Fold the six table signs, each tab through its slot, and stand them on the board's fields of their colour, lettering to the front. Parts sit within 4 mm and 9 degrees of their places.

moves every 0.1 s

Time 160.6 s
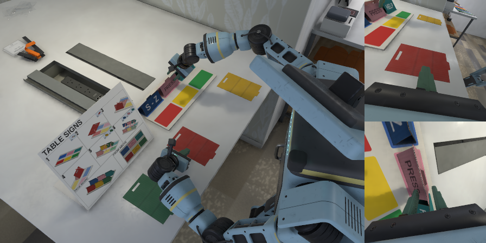C550 R486772547457586527427449546034e580695519 L504775437548550572583501445000e530758341

hold
hold
hold
hold
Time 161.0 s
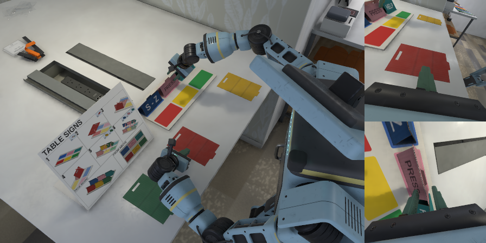C550 R486772547457586527427449546034e580695519 L504775437548550572583501445000e530758341

hold
hold
hold
hold
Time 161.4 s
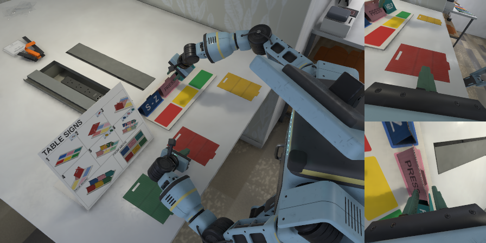C550 R486772547457586527427449546034e580695519 L504775437548550572583501445000e530758341

hold
hold
hold
hold
